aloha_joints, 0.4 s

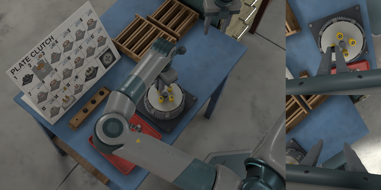R joints 125 51 -114 117 -70 84 -75, 515 -275 978, 0 0 -100, -70 -72 0, 60. L joints 100 20 -96 105 -81 85 -17, 551 26 891, 0 0 -100, -98 18 0, 11. Torso joints 592. Camera 191 574 2140, 28 -34 -90, -77 -63 0
[1.750, 0.353, -1.682, 1.828, -1.422, 1.480, -0.289, 0.09, 2.176, 0.885, -1.990, 2.047, -1.214, 1.464, -1.305, 0.47, 0.592]

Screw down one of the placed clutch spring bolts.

[1.750, 0.352, -1.682, 1.825, -1.420, 1.481, -0.290, 0.20, 2.175, 0.885, -1.990, 2.047, -1.214, 1.464, -1.305, 0.47, 0.592]
